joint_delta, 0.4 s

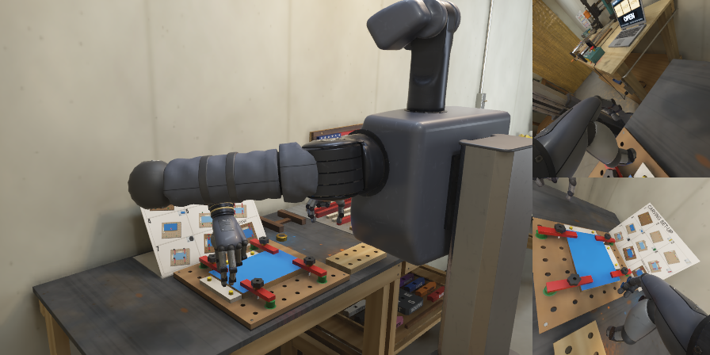R joints 45 52 -56 121 58 -64 13, 469 -135 137, 0 1 -100, 69 73 1, 62, tips 15 8 124, 24 85 125, 6 85 125, -10 40 66, -21 39 60. L joints 80 52 -99 105 103 -104 -140, 374 281 113, 0 0 -100, 97 -26 0, 62, tips 15 -8 124, 24 -86 125, 6 -86 125, -10 -40 66, -21 -39 60. Torso joints 789. Base. Camera -507 762 628, 79 -55 -26, -57 -82 0

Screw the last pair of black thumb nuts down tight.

done
